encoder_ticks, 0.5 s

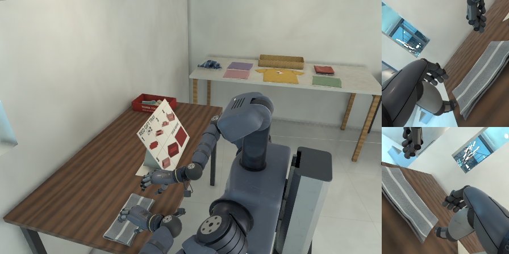R joints 75 47 -107 134 -10 -69 82, 486 -74 869, 57 7 -82, 71 47 53, 48, tips 15 16 125, 21 78 126, 4 79 125, -13 79 122, -28 81 109. L joints 55 47 -90 141 -15 -88 74, 458 111 869, 57 7 -82, -80 28 -53, 48, tips 15 -15 124, 21 -78 125, 4 -78 125, -13 -79 122, -28 -81 109. Torso joints 615. Base. Camera -43 658 1703, 35 -79 -50, -92 -40 -1
2902,2580,835,3578,1929,1269,2979,48,15,16,125,21,78,126,4,79,125,-13,79,122,-28,81,109,2677,2578,1019,3647,1874,1052,2889,48,15,-15,124,21,-78,125,4,-78,125,-13,-79,122,-28,-81,109,615,0,0,2048

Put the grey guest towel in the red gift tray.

2940,2577,856,3584,2044,1266,2953,50,15,15,125,21,79,126,4,79,125,-13,80,122,-28,82,109,2705,2582,1058,3646,1984,1059,2870,50,15,-14,124,21,-79,125,4,-79,125,-13,-79,122,-28,-82,109,615,0,0,2048
